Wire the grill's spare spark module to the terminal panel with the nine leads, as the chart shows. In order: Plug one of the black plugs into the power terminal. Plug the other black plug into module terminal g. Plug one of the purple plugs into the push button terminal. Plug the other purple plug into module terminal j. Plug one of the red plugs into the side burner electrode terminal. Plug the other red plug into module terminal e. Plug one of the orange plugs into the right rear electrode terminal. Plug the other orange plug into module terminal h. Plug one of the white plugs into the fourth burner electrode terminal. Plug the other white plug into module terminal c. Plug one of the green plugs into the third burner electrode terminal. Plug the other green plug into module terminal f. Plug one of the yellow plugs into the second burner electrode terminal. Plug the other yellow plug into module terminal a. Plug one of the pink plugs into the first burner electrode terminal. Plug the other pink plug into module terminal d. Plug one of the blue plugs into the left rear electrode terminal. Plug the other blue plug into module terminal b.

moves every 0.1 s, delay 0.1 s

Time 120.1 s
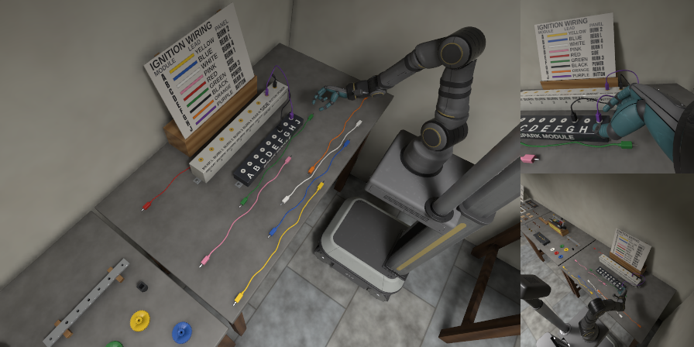C559 R560720461433560456438488578016t513519604i513559605m506537562e637633430

hold
hold
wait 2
B500502500
B501508500
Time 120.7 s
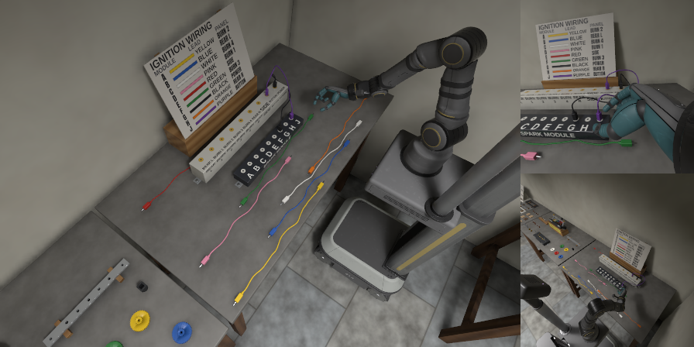C559 R561720461433560456438488578016t513519604i513559605m506537562e638633429

B503516500
B504526500
B505534500
B506542500
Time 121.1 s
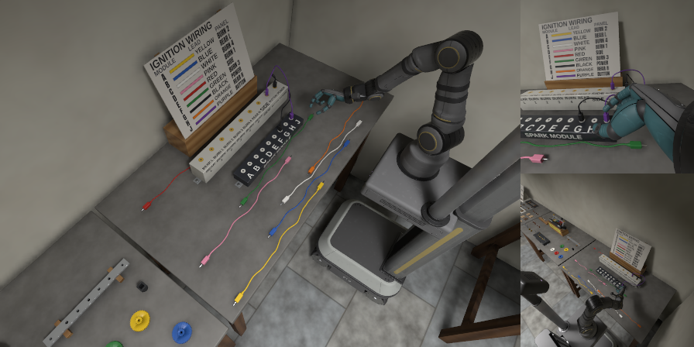C559 R555720455433560456438488578016t513519604i513559605m506537562e633633425

B508549500
B509556500
B509561500
B510565500
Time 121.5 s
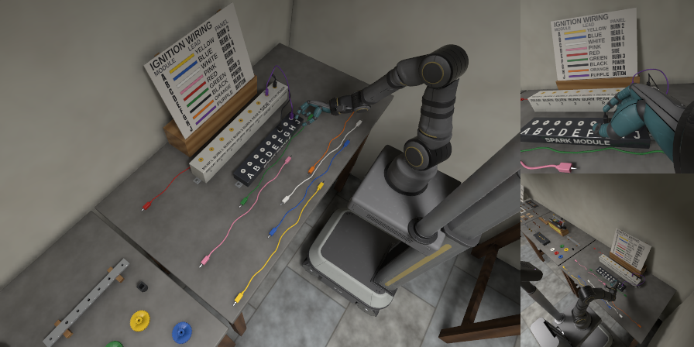C559 R540720440433560456438488578016t513519604i513559605m506537562e619633410

B510568500
B511571500
B511572500
B511572500
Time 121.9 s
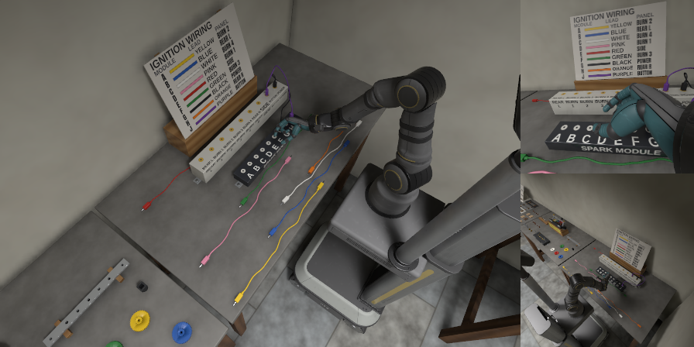C559 R519720419433560456438488578016t513519604i513559605m506537562e599633390

B511571500
R500500501 B511569500
B510565500
B509560500
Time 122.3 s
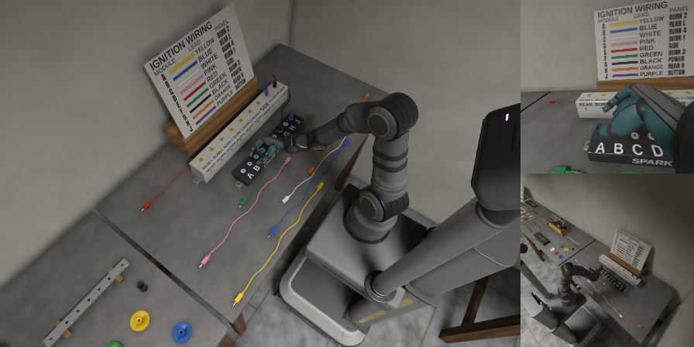C559 R498720398433560456438488578016t513519604i513559605m506537562e577633369

B508555500
B507549500
B506542500
B506534500
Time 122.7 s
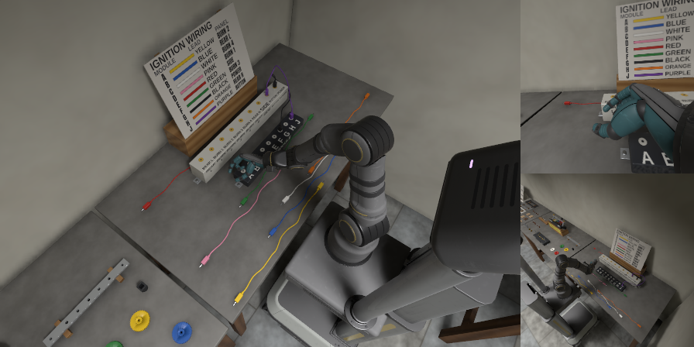C559 R482720382433560456438488578016t513519604i513559605m506537562e561633352

B504526500
B503517500
hold
hold
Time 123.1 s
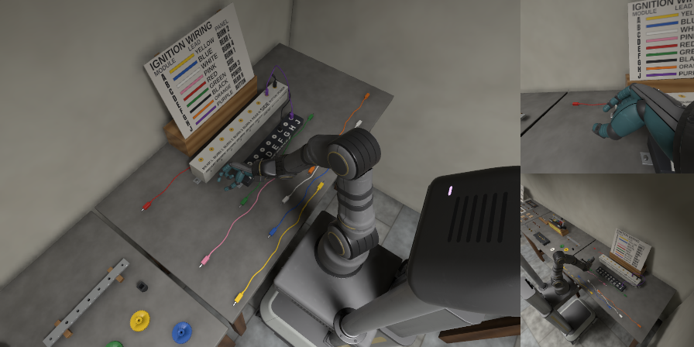C559 R475720375433560456438488578016t513519604i513559605m506537562e552633343

hold
hold
hold
R494501501
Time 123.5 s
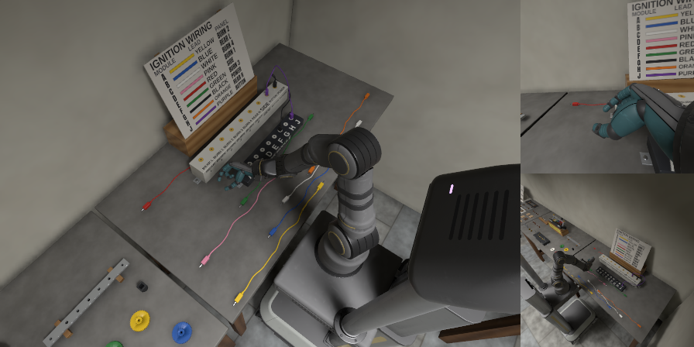C559 R475720375433560456438488578016t513519604i513559605m506537562e552633343

R487503502500499499500
R475507503500497498500
R465510503500496497500
R455512504500495496500
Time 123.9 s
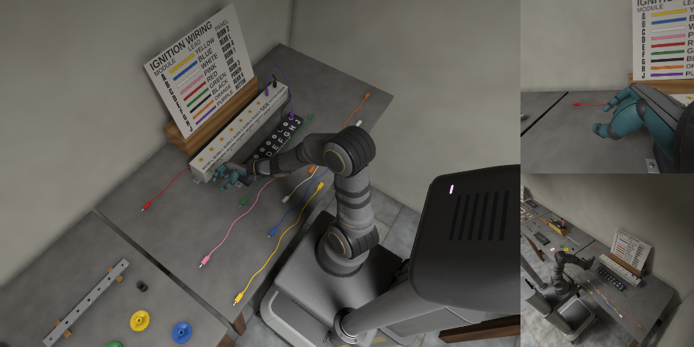C559 R469722375435561454436489576016t513520604i513559605m506537562e550634345

R448514504501495495500
R444515504501495495500
R442515505501495495500
R442515505500494495500
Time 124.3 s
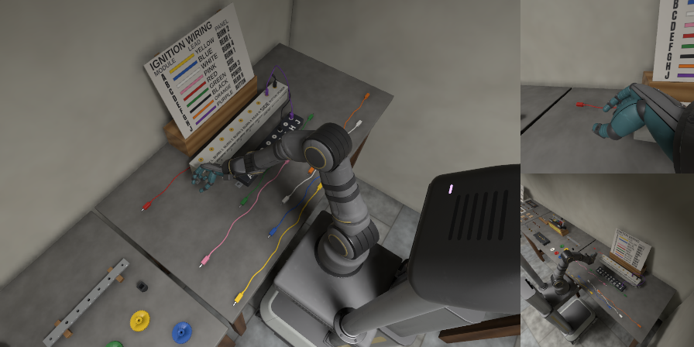C559 R453727376441565451431492572016t513520604i513559605m506537562e541641353

R442515505501494496500
R442515505501495496500
R443515505501495496500
R446516504501495496500
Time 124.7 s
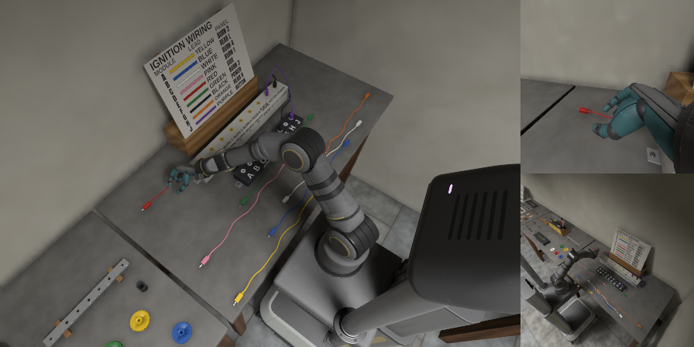C559 R430733378450569447425497566016t513520604i513559605m506537562e529652359

R452518502501496496500
R462519498501497497500
R472519496500498498500
R483516496
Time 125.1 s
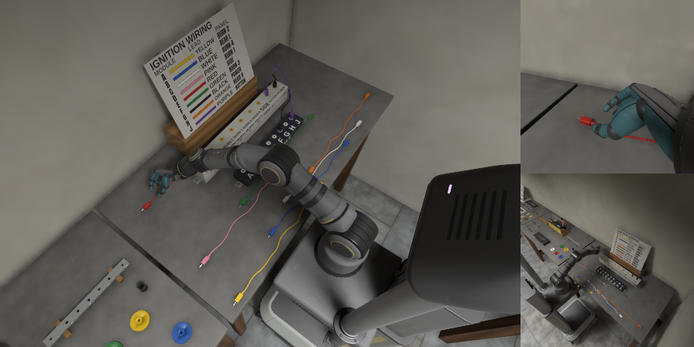C559 R413740378457571445421500561016t513520604i513559605m506537562e516667358

R491511496
R497506498
hold
hold
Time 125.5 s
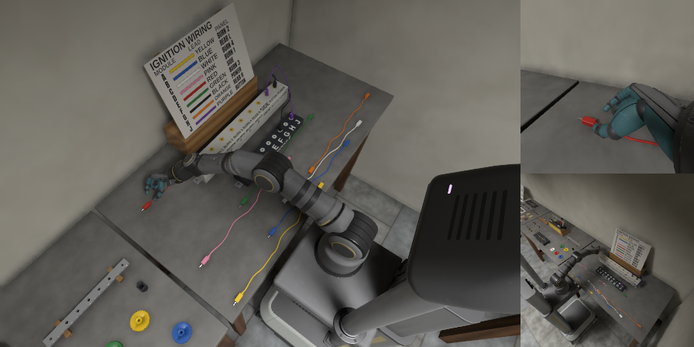C559 R410744376457571444421500561016t513520604i513559605m506537562e512673357

hold
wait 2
R498503497501501500500
R495507493501502499500
R492512489501503499500
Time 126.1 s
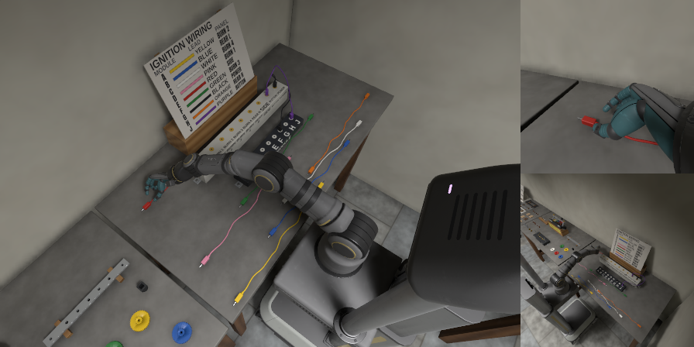C559 R410745376457572445421500562016t513520604i513559605m506537562e512673357

R491514488501503499500
R492514490
R494511492
hold
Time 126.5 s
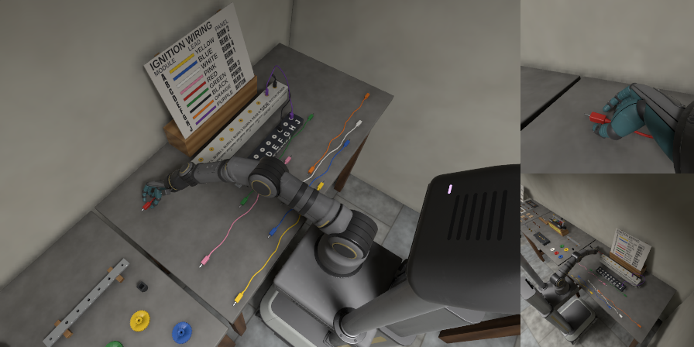C559 R406750372456573447423500564016t513520604i513559605m506537562e510676355

R499502499
hold
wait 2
Rt500504500i500496500
hold
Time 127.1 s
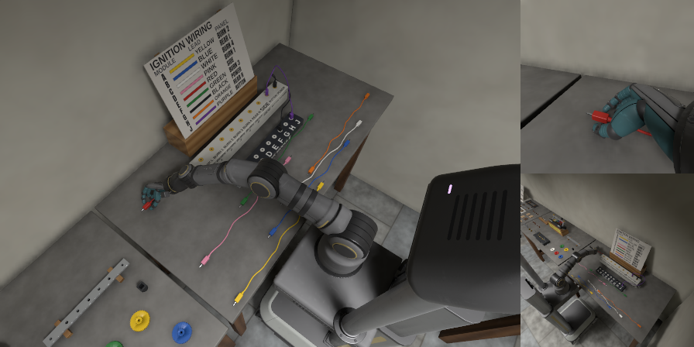C559 R406751371456573447423500564016t513520604i513559605m506537562e509678355

Rt500504500i500496500
Rt500504500i500496500
Ri500496500
Rt500503500i500496500
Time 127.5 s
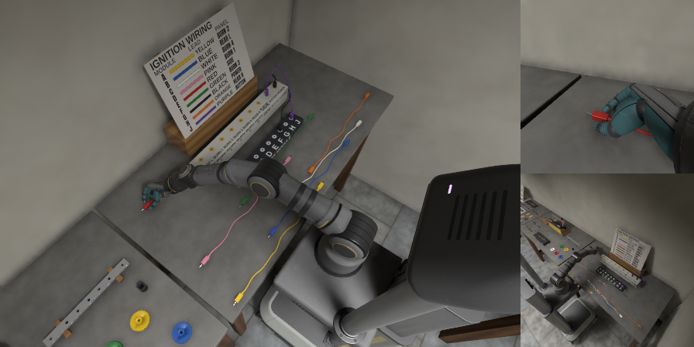C559 R406751371456573447423500564009t513524604i513555605m506537562e509678355

Rt500503500i500495500
Rt500504500
Rt500504500
Rt500507498i501492497
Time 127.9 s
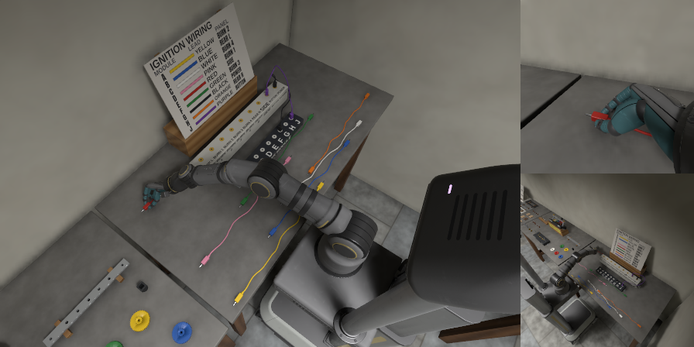C559 R406751371456573447423500564004t513527605i513550606m506537562e509678355

Rt501516494i503483493m500500497
Rt503522490i505477489
hold
Rt503522490i505477489m500500497
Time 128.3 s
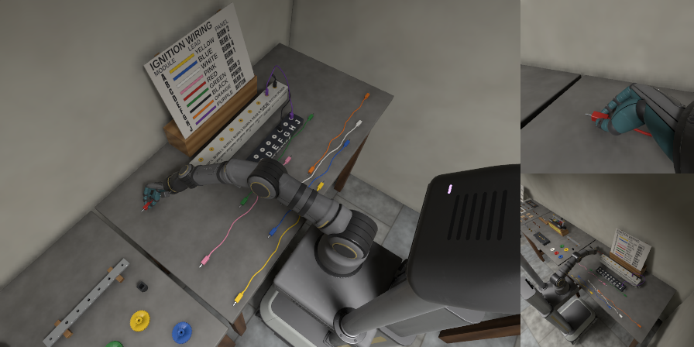C559 R406751371456573447423500564001t513529604i513549605m506537559e509678355

hold
Rm500500497
hold
Rm500500498
R501497500
R501493501m500500498
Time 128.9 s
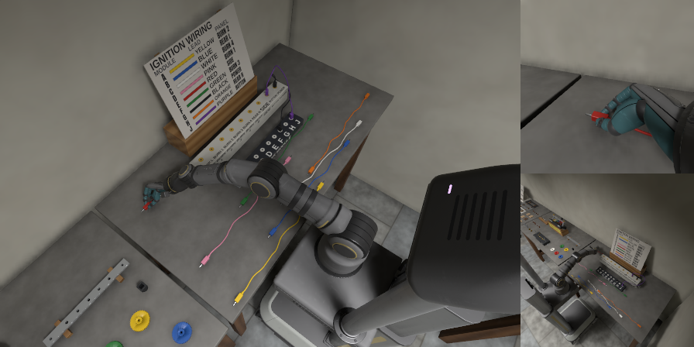C559 R406751371456573447423500564001t513529604i513549605m506537555e509678355

R501484501501500501500
R502474501502499502500
R501463499505498503500m500501498
R500452496508497505500
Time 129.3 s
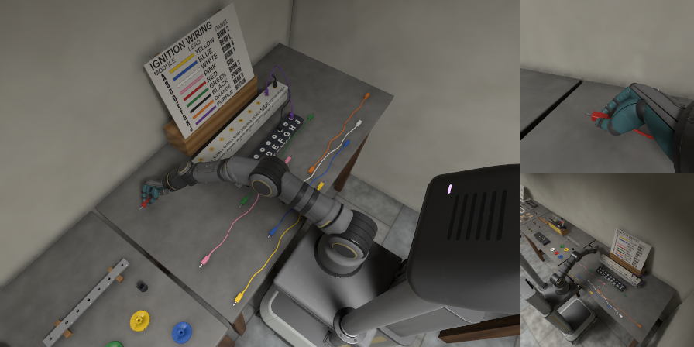C559 R406745371455573448423498564001t513529604i513549605m506537554e510674354

R497444491512496506500
R496439488515495508500e516466494
R494436485516494509500e518468494
R495436485517494510500
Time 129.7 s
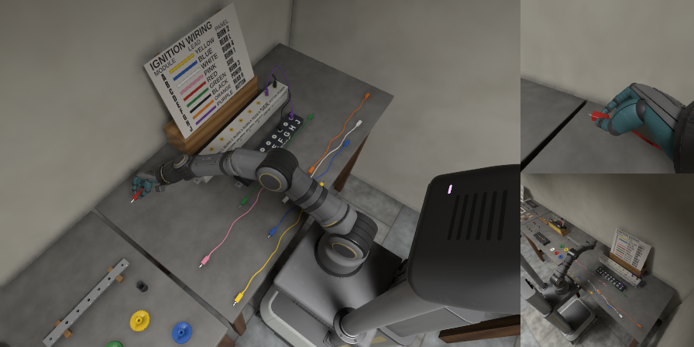C559 R405725368451576458421482558001t513529604i513549605m506538552e515662352

R494435484517494510500
R494436485517494510500
R493436484517494510500
R494436485517494510500
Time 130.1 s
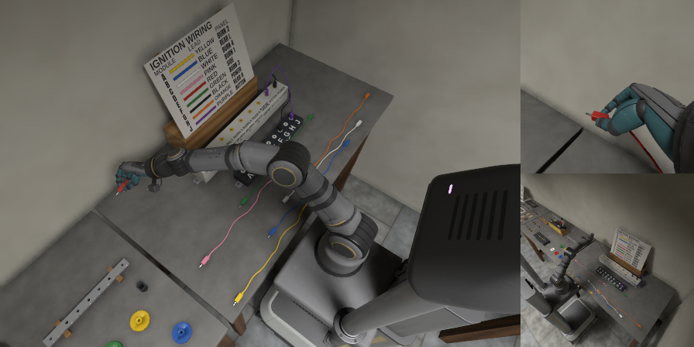C559 R402701363444578470420460546001t513529604i513549605m506538552e521652349

R494436485517494510500
R494436485517494509500
R495438485517494509500
R496439486517495509500
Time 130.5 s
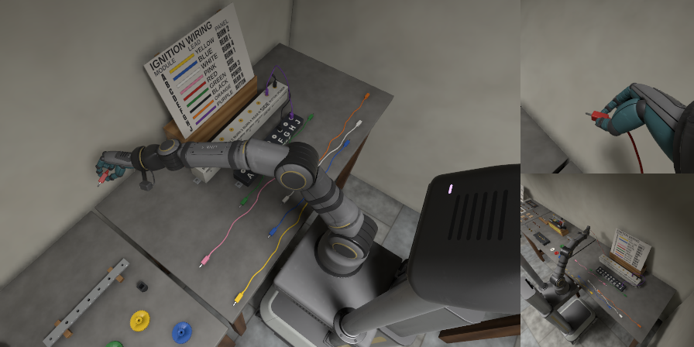C559 R400678357437576483423443529001t513529604i513549605m506538552e525646344

R504446489515495508500
R514454491513496506500
R530467495511497503500
R544480498508498500500
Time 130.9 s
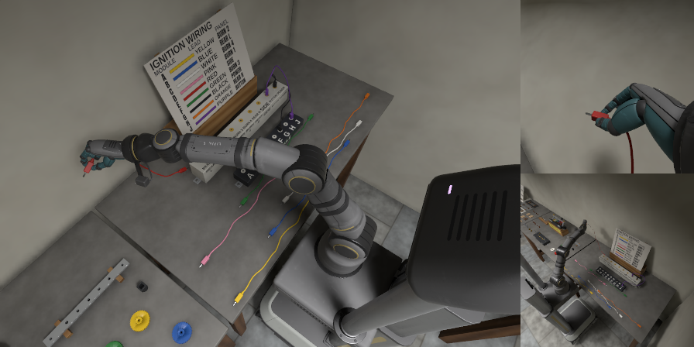C559 R402659353431572493428432513001t513529604i513549605m506538552e528642339

R556491501506499498500
R562497502505499496500
R565500502505500496500
R566501503504500495500
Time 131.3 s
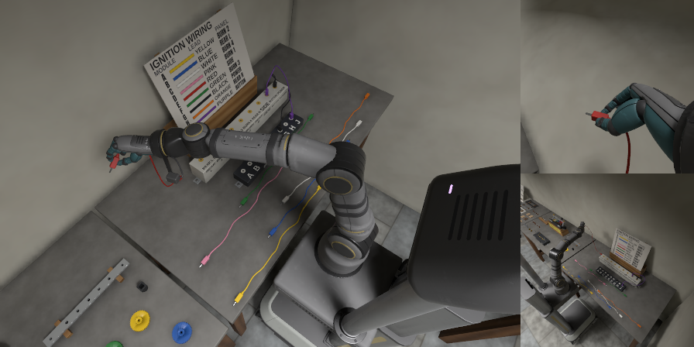C559 R421655354432574498426433506001t513529604i513549605m506538552e544632334

R566501503504500495500
R566501503504500495500
R566501503504500495500
R566501504504500495500e539506459
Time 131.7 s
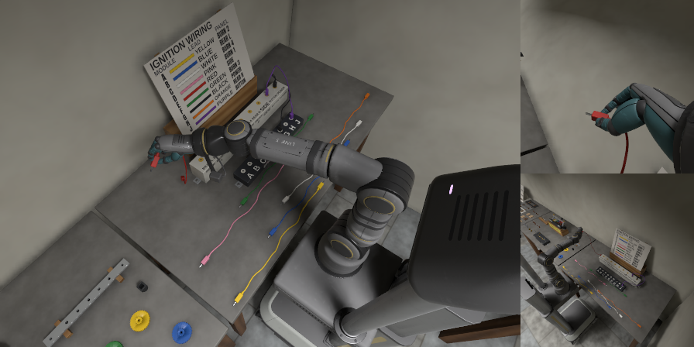C559 R445655354436577503423436502001t513529604i513549605m506538552e562628321

R566501504504500494500
R566501504504500494500
R565501503503500494500
R565501503503500495500
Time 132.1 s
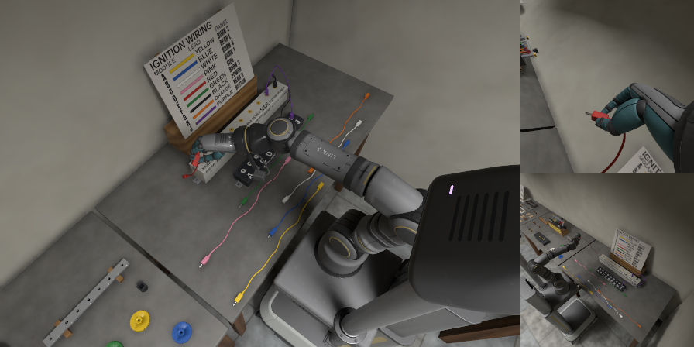C559 R469656355440580507420440499001t513529604i513549605m506538552e576631307

R565501504504500495500
R566500504504500495500
R553500503503500495500e508518473
R531500502e501510484
